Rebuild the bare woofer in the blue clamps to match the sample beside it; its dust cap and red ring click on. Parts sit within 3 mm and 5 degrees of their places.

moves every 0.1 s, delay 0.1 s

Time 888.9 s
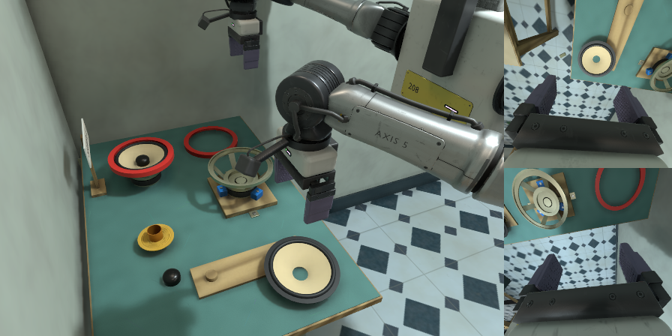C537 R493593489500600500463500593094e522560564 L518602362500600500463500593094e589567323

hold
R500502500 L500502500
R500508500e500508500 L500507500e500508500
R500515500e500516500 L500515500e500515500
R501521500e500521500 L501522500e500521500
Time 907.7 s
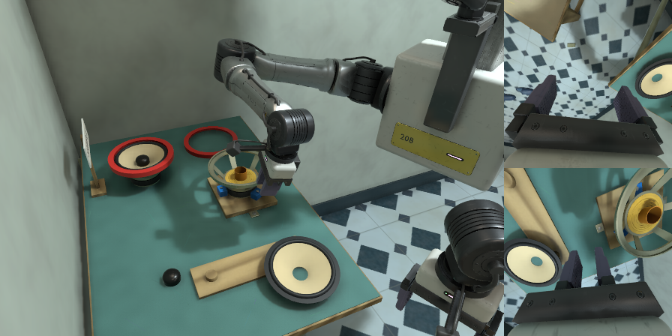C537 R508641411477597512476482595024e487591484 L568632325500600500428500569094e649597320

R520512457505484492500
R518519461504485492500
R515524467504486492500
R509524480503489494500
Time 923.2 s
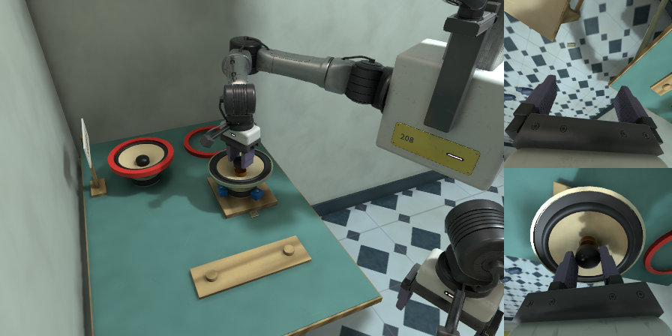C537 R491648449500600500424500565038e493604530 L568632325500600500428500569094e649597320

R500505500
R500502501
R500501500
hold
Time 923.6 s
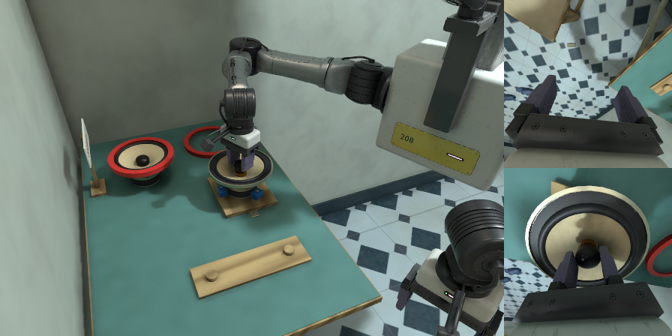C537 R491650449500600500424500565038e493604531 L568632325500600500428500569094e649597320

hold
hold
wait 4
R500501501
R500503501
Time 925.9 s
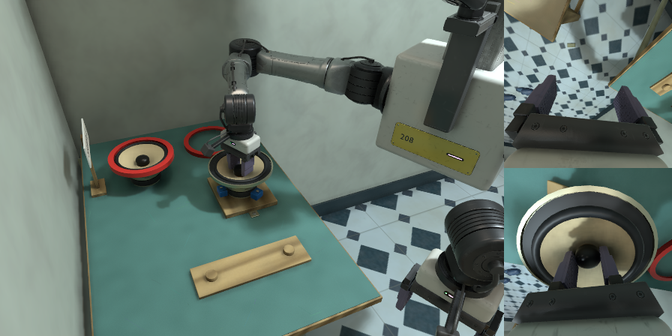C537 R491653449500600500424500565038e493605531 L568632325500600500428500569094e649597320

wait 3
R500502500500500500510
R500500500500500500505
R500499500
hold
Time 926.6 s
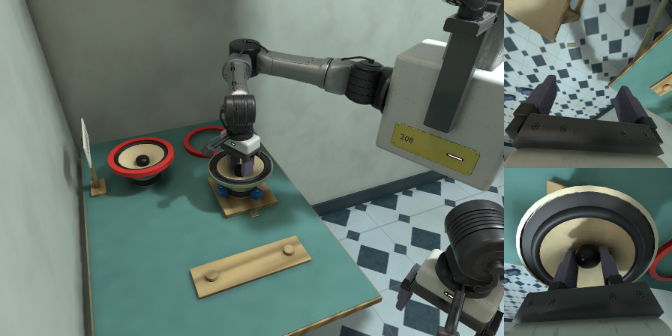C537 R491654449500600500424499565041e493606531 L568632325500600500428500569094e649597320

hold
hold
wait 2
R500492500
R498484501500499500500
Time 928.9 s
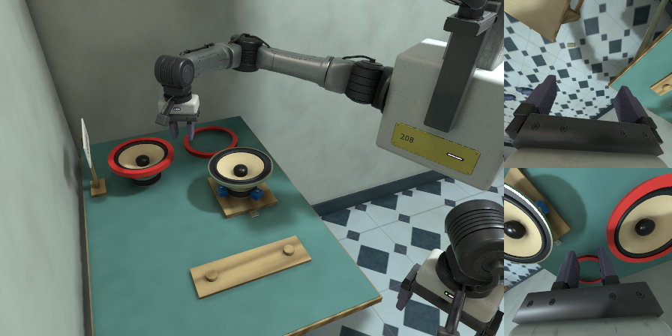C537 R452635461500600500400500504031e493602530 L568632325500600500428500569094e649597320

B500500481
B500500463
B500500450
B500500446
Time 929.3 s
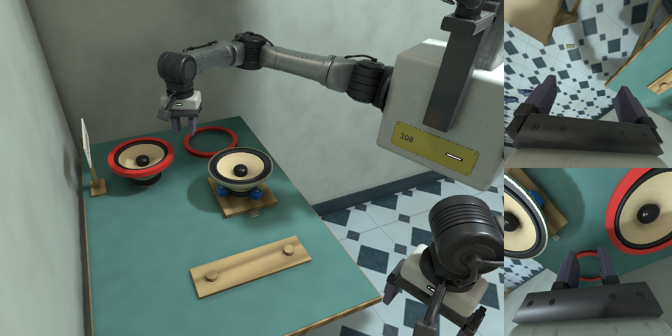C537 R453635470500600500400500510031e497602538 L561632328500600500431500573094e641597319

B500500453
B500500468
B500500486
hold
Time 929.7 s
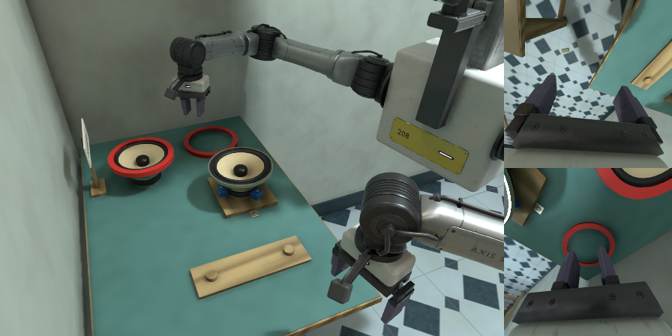C537 R456635496500600500403500524031e510602556 L543632340500600500443500582094e621597318

hold
hold
hold
hold
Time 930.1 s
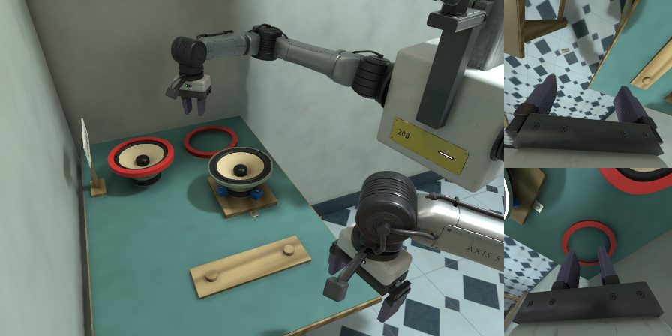C537 R456635495500600500403500524031e509602556 L543632339500600500442500582094e621597318

hold
R499501500
R496506504500496500500
R492511510500492500500
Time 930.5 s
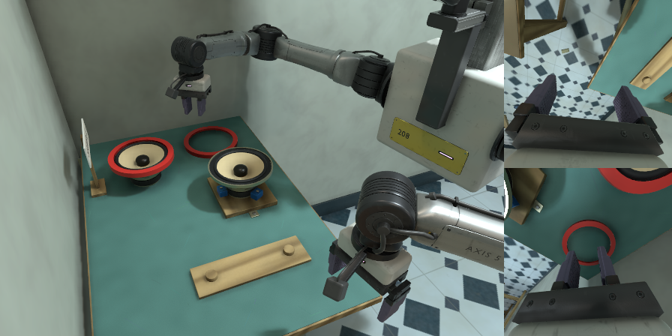C537 R456635495500600500403500524031e509602556 L543632339500600500442500582094e621597318

R488518515500489500500
R485523517500486500500
R484526519500484500500
R484527519500484501500
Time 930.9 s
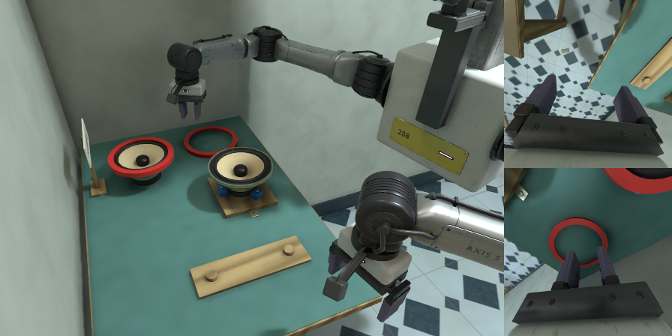C537 R451642501501600500400501508031e510604557 L543632339500600500442500582094e621597318

R485527517500485501500
R488526514500486500500
R492521509500490500500
R496515504500494501500
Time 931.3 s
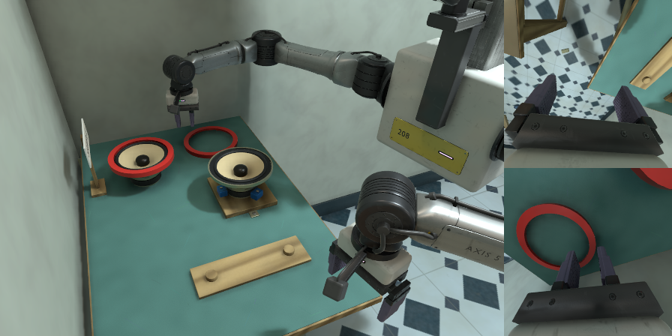C537 R444654509501600500401501485031e510607557 L543632339500600500442500582094e621597318

R499508501
hold
hold
hold
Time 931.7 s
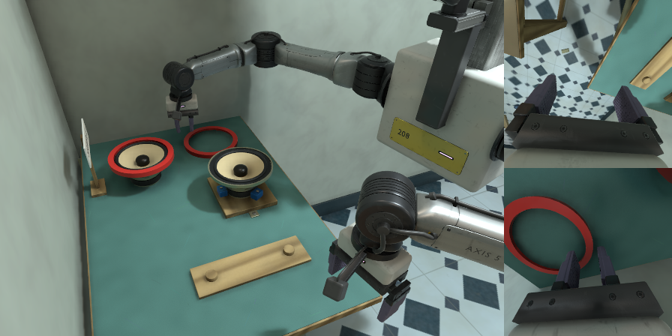C537 R443658510500600500402500479031e510608557 L543632339500600500442500582094e621597318

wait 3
R499510500
R499520500
R500523500
R500522499
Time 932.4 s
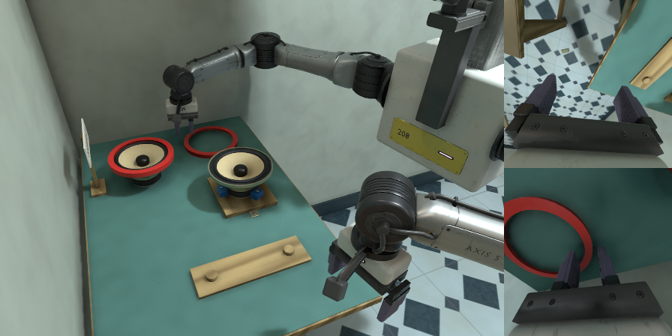C537 R443662510500600500402500480031e510609557 L543632339500600500442500582094e621597318

R500520500
R500516500
R500509500
hold
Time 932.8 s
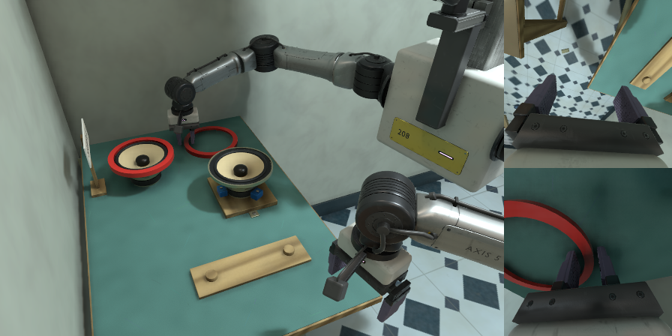C537 R443671510500600500402500480031e509611556 L543632339500600500442500582094e621597318

hold
R500500500500500500468
hold
hold
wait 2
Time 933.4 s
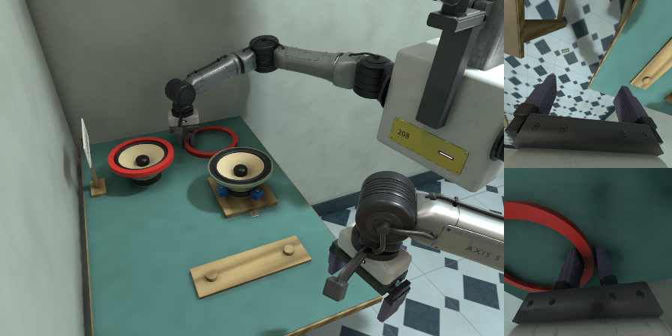C537 R443671509500600500402500480024e509611556 L543632339500600500442500582094e621597318

hold
hold
hold
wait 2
R500491500e499495500
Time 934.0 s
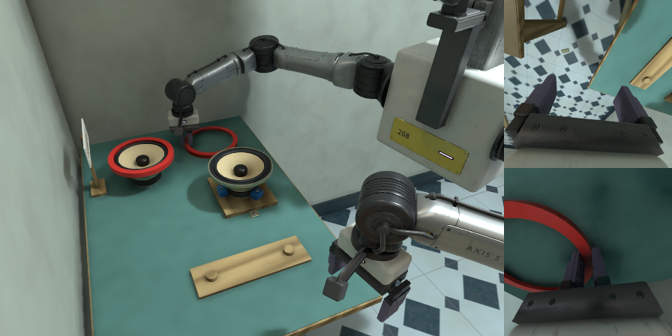C537 R443671509500600500402500480016e509611556 L543632339500600500442500582094e621597318

R500481500501501500500e500493501
R501470498500505500500e501492503
R503463494500509500500e502491501
R508458486500512500500e499490499
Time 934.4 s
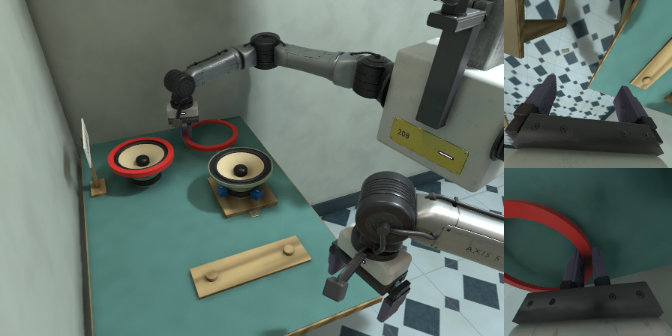C537 R444662509499600500401499485016e510609556 L543632339500600500442500582094e621597318

R512458479500513499500e498491497 L499500502500500500460
R515463472500512499500e497489494 L495499512500503500460
R518469467500512499500 L490500525500505500460
R521474463500513500500 L485500538500508500500
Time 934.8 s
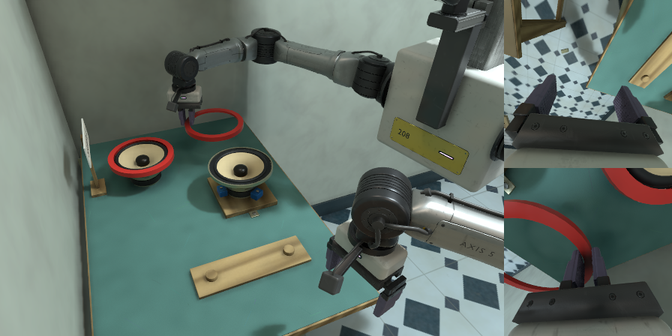C537 R449645499500600500400500503016e509604555 L542632343500600500445500583091e620596319

R522480461500513500500 L482499547500510500460
R524486458500513499500 L481500551500511500460
R524490457499513499500 L481501551500510500460e465495521
R525496457499513500500 L481501551500510500460e466494523
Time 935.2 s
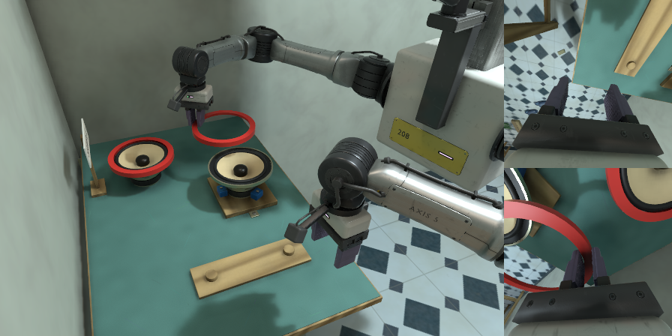C537 R459637481500600500403500523016e506601549 L534632363500600500457500590055e607596325

R525500457500513500500 L480501551500511500460
R524507459500512499500 L480501551501511500460
R521512463499511499500 L480501551501510501467
R514515476499508500500e494500486 L481502550500510501500
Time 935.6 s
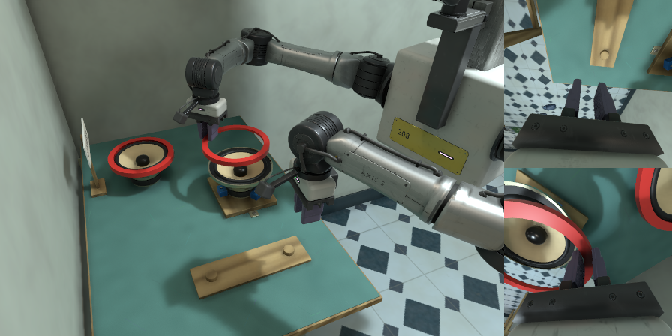C537 R471639461500600500410500543016e500600538 L524632388500600500474500597015e588595339

R507515489500505500500 L481503551500511500500
R502512497 L481503552500511500500e470497538
R500509500 L481504551500511501500
R499505500 L480505550500510501500
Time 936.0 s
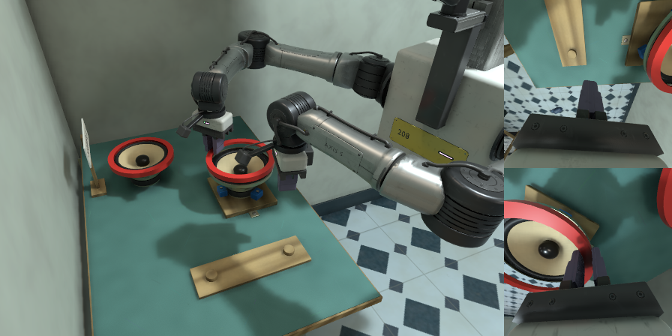C537 R473644458500600500412500547016e499601536 L517633408500600500488500599000e578595351

L481507550500510500500
L482509549500510500500
R500500501 L484512543501509500500
L489515528501507501500
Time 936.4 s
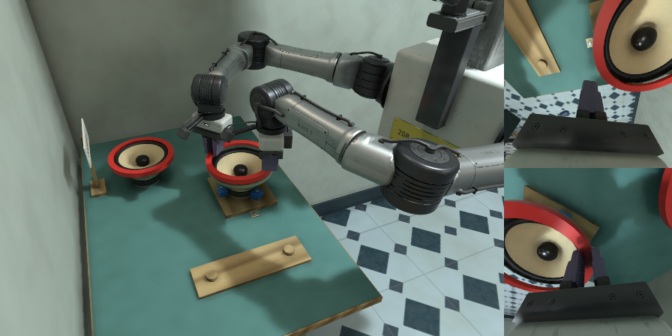C537 R472645458500600500412500547016e499601536 L508636429500600500504500600000e567596370

R501500500499500500500 L495515512500504501500e495504512
L498509503e499502503
R500500499 Le500502500
hold
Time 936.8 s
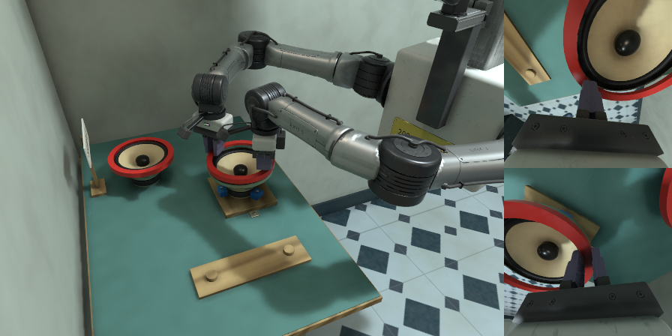C537 R473645458500600499412500547016e499601536 L506641435500600500509500600000e564599377

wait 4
L500500500
hold
hold
R500501500 L500502500
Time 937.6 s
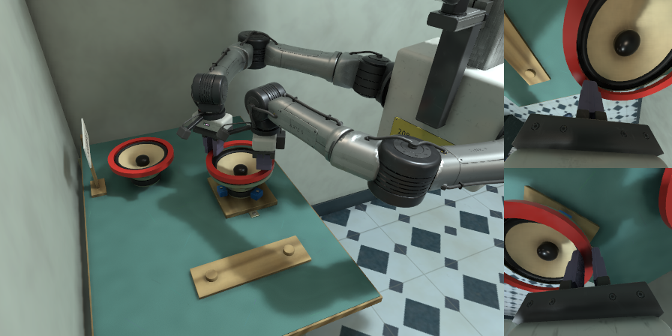C537 R473645458500600499412500547016e499601536 L506641435500600500509500600000e564599377

R500502501501500500500 L500504500
R500504501 L500505500
R500505500 L500506500
R500505500500500501500 L500506500
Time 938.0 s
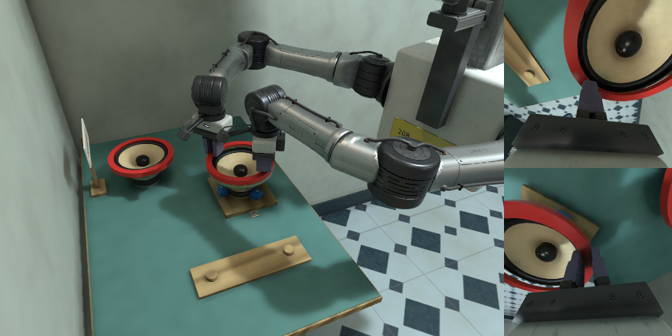C537 R473646459500600500412499547016e499601536 L506643435500600500509500600000e564600377

R500504500 L500506500
R500505500500500500500 L500506500
R500504500 L500505500
R500502500
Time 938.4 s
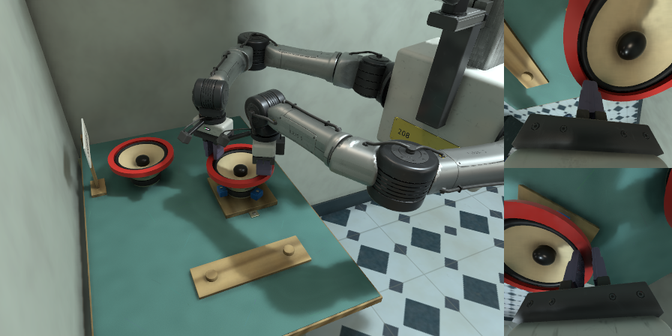C537 R473648459499600501412499547016e499602536 L506646435500600500509500600000e564602377

hold
hold
R500500500500500500510
R500500500500500500508
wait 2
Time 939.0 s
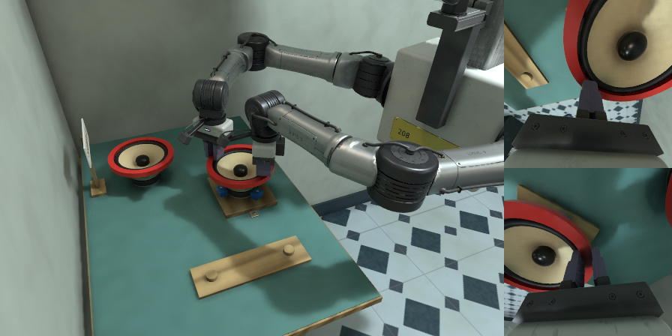C537 R473649459499600501412499547017e499602536 L506646435500600500509500600000e564602377

hold
R500498500 L500502500
R500495500 L500504500
hold
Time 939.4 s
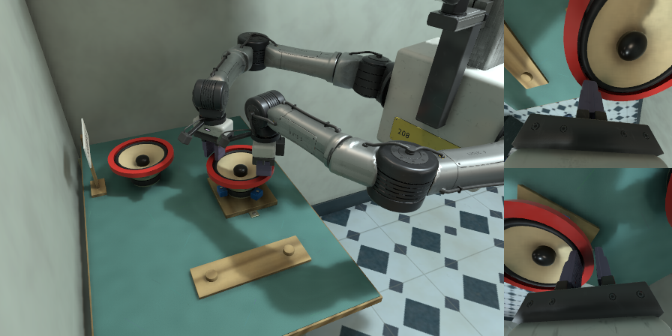C537 R473648459499600501412499547024e499602536 L506646435500600500509500600000e564602377

R499498501 L500501500
R499499501500500500476
hold
hold
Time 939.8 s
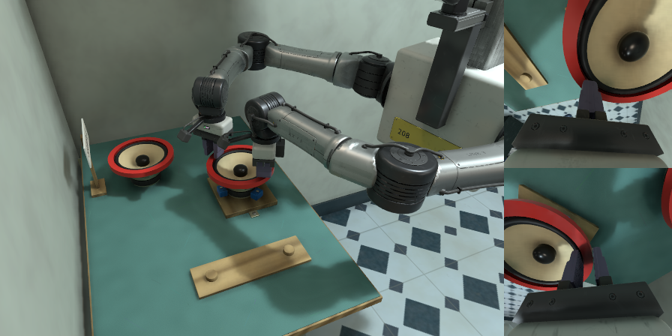C537 R472647459499600501412499547015e499602536 L506647435500600500509500600000e564603377

hold
hold
R500502500 L500501500
R500504500 L500503500
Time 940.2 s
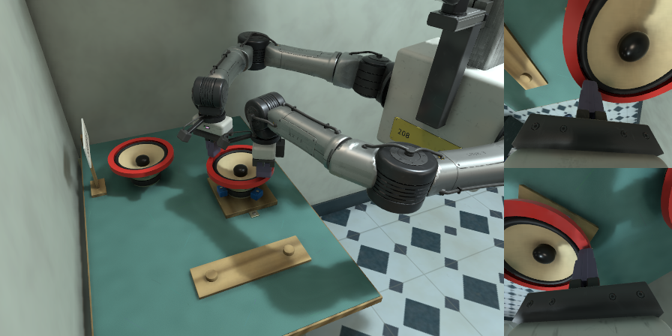C537 R472647459499600501412499547000e499602536 L506647435500600500509500600000e564603377

R500505500 L500505500
R500505500 L500505500
R500506500 L500505500
R500507500 L500506500
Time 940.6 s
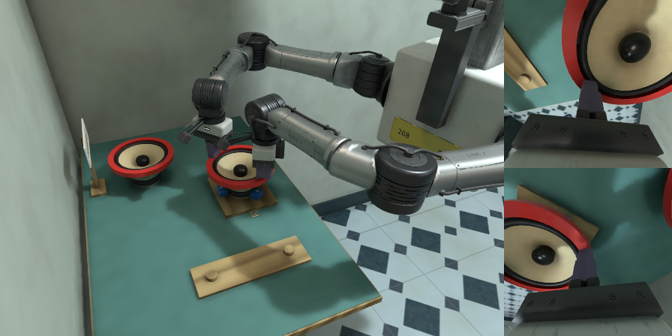C537 R472648459499600500412499547000e499602536 L506648435500600500508500600000e564603377

L500507500
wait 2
R500498500 L500497500
R498488501 L501488498
R493473506 L505473493e505482491
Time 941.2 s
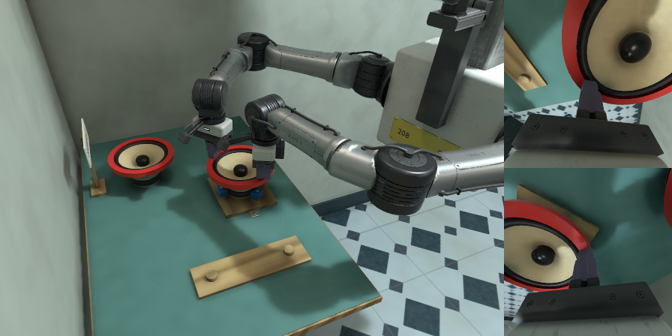C537 R472648459499600501412499547000e499602536 L506648435500600500508500600000e564603377

R488463511500500500540 L510463488500500500540e507477486
R484459514500500500540 L513459484500500500540e510476482
R483460515500500500540 L515461483500500500540e511476482
R486470513500500500540 L513470485500500500540e510483484
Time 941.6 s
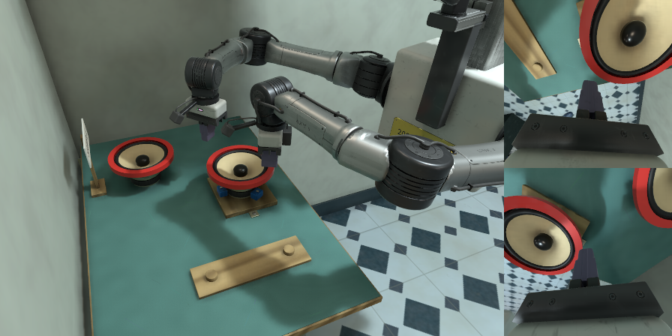C537 R468634463499600500412499547000e500598537 L510634430499600500509500600000e567595371

R490482509500500500540 L510482489500500499540
R494493505500500500540 L506493494500500499540
R498498502500500500540 L502498498500500500537
R500500500501500500532
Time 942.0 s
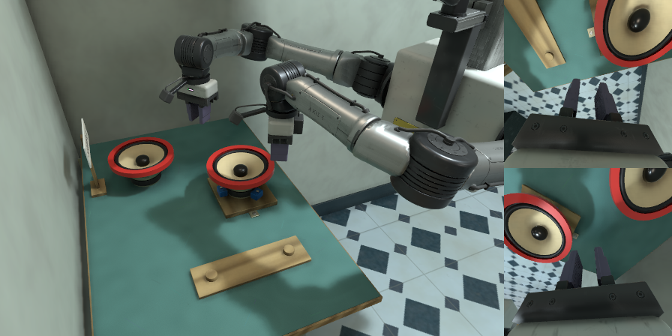C537 R463625467499600500412499547032e500595538 L514625425500600500509500600036e570590366

hold
hold
hold
hold
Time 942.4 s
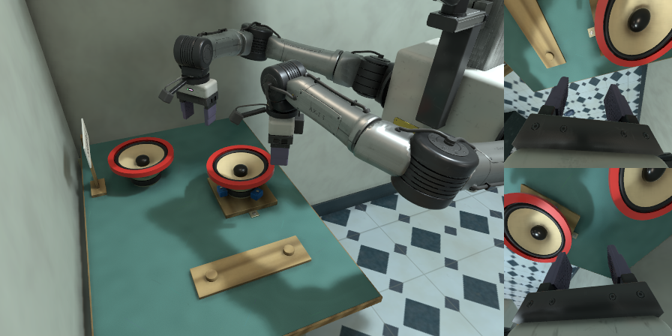C537 R463625467499600501412499547060e500595538 L514625425500600500509500600060e570590366

hold
hold
hold
hold
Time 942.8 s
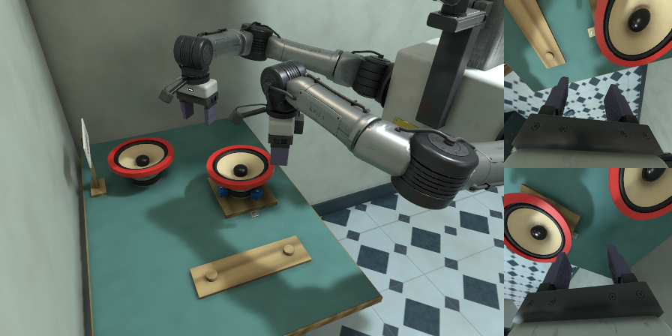C537 R463625467499600501412499547060e500595538 L514625425500600500509500600060e570590366

hold
hold
hold
hold
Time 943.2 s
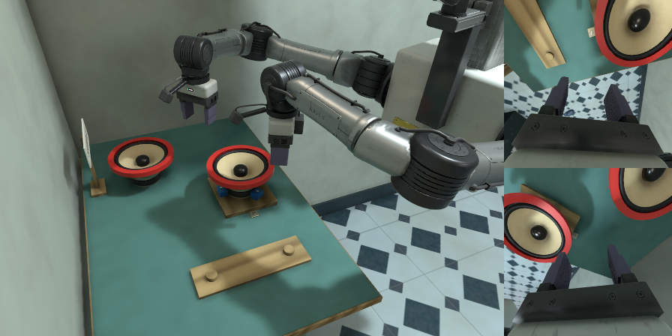C537 R463625467499600501412499547060e500595538 L514625425500600500509500600060e570590366

done
